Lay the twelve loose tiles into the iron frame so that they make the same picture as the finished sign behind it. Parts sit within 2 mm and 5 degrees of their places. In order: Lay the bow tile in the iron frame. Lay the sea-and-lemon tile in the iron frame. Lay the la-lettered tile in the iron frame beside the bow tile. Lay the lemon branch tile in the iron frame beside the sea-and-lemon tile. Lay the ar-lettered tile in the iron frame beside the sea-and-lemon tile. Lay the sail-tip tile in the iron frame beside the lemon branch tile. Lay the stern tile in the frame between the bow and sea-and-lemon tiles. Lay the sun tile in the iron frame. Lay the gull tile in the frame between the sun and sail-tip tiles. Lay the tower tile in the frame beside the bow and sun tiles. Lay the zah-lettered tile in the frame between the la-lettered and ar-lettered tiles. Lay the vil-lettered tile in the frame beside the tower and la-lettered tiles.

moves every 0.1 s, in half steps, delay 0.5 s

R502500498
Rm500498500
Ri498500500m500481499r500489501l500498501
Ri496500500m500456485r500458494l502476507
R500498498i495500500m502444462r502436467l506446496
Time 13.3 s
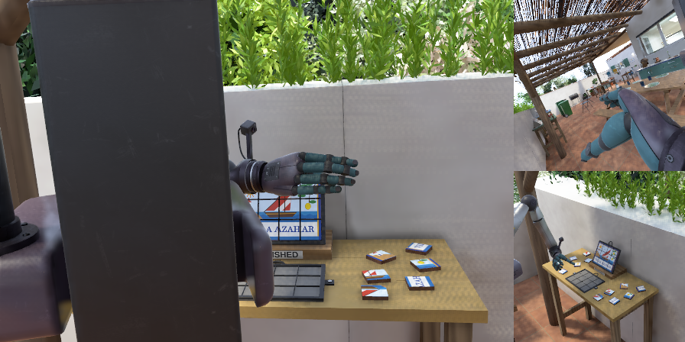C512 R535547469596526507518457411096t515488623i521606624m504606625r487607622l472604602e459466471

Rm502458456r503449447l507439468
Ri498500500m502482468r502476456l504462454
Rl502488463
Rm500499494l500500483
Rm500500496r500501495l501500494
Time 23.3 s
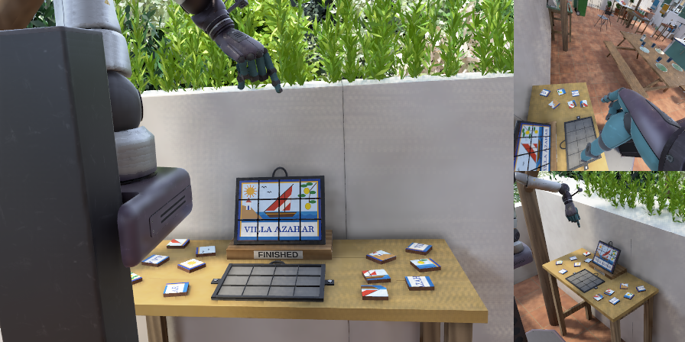C512 R500510531516595527571508430072t515488623i516605624m506544574r490540566l479539559e430429462

R501556497e498550505
R501548497e500548500
R500546496e501548497
R502546495e501550497
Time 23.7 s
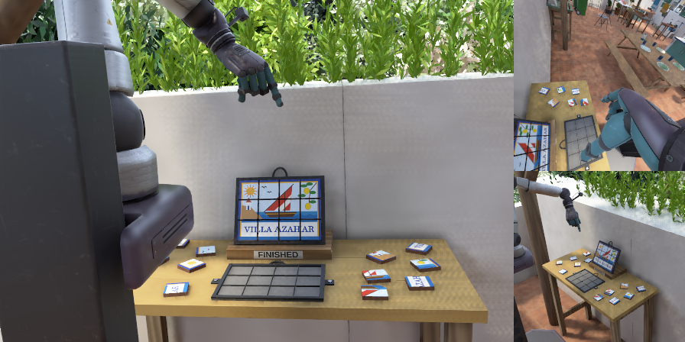C512 R500519531516595527571508430072t515488623i516605624m506544574r490540566l479539559e430437462

R501550497e500552500
R501552497e500552500
R501552497e499552503
R501550497e500550500
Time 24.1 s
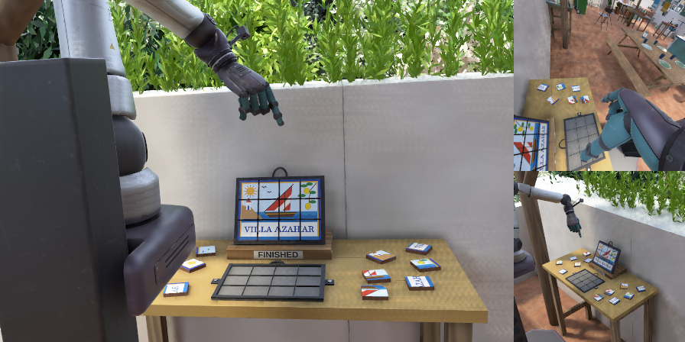C512 R500528531517595527571508430072t515488623i516605624m506544574r490540566l479539559e430446463

R501548497e500550500
R501550497e500550500
R501548497e500550500
R501548497e500550500
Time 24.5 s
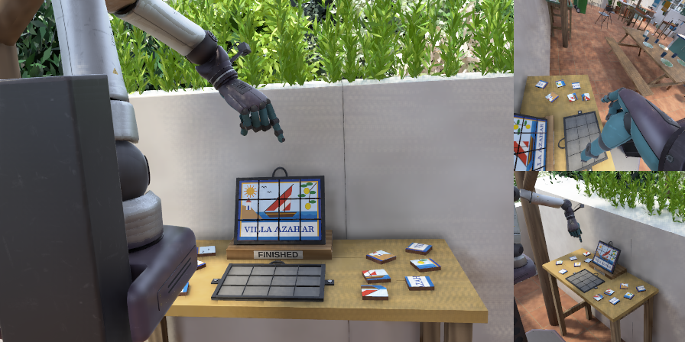C512 R500538531516595527571508430072t515488623i516605624m506544574r490540566l479539559e430455463

R501546497e499550498
R501548497e500550500
R501548497e500550500
R501550497e500550500
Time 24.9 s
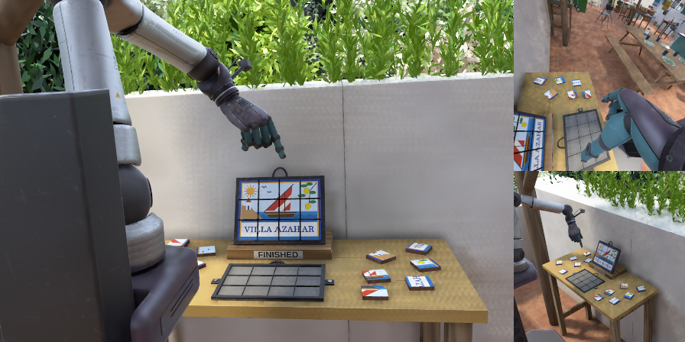C512 R500547531516595527571508430072t515488623i516605624m506544574r490540566l479539559e430464463

R501548497e500550500
R500550496e500550500
R501546497e502550499
R501550497e500550500
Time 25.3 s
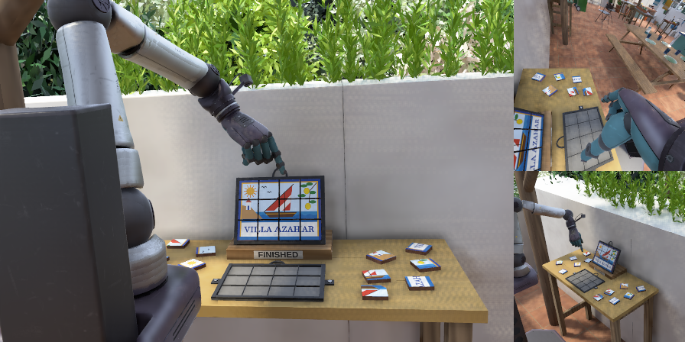C512 R500556531516595527571508430072t515488623i516605624m506544574r490540566l479539559e430473463

R501546497e500550500
R501550497e500550500
R501550497e500550500
R501550497e500550500
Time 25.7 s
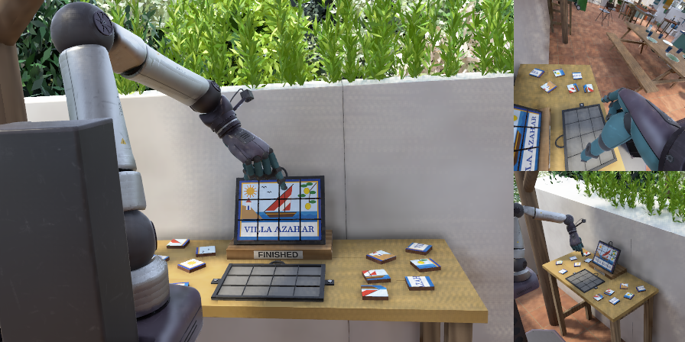C512 R500565531516595527571508430072t515488623i516605624m506544574r490540566l479539559e430482463

R501548497e500550500
R501546497e500550500
R501548497e500550500
R501548497e502550499
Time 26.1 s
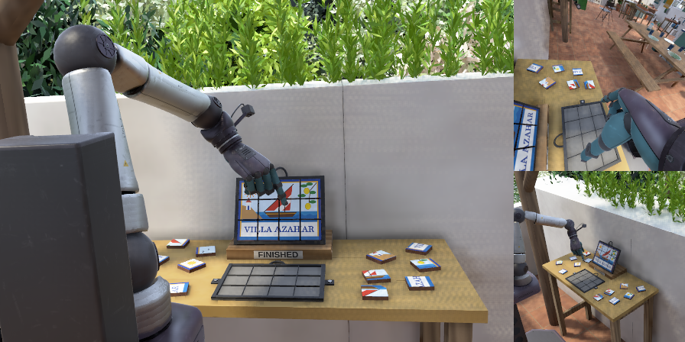C512 R500574531516595527571508430072t515488623i516605624m506544574r490540566l479539559e430491463

R501542497e501550497
R501534497e502546495
R501524497e502534495
R501516497e501520497
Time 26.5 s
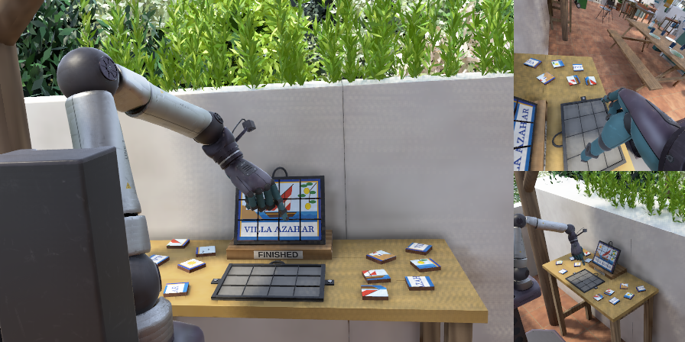C512 R500582531516595527571508430072t515488623i516605624m506544574r490540566l479539559e430500463

hold
hold
hold
R524502486502512504500t500508502i500493502
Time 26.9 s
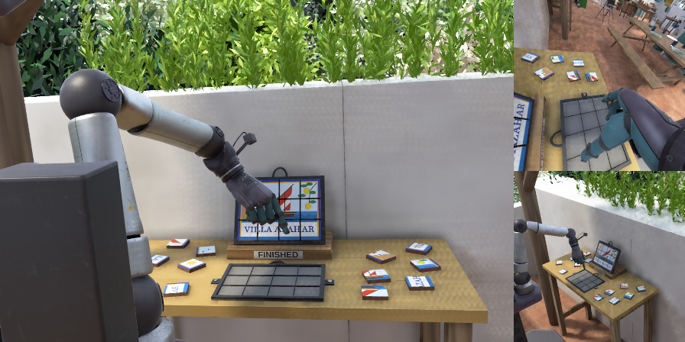C512 R500589531516595527571508430072t515488623i516605624m506544574r490540566l479539559e430509462

R551508472502524506500t500512501i500489501
R587516455505542507500t500511501i500488501
R611528443504554505500t500511500i500489500
R624540438502562504500t500505501i500495501
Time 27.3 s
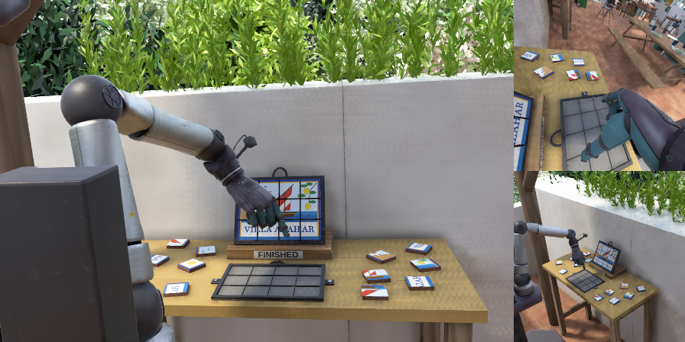C512 R500590531516595527571508430072t515488623i516605624m506544574r490540566l479539559e430509462

R627548436496564502500t500519500i500482500m500500498r500501498l500501498
R624556438492564497500t500503500i500496500m501500500r500501500l500501500
R620564439489564494500t501517499i501483499m500500498r500501498l500500499
R611568445486560493500t500494499i500507499m500500501r500500501l500500501
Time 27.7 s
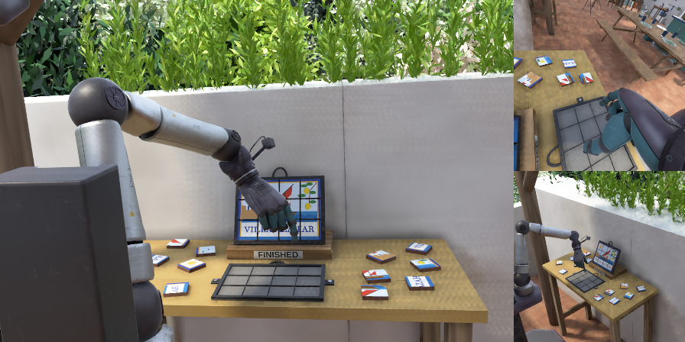C512 R513593524519595525554512416052t515501625i516592625m506544574r490540566l479539559e432512470

R600566450486554493500l500499501
R577556461486542493500i499511500
R553542471489530494500
R528524484
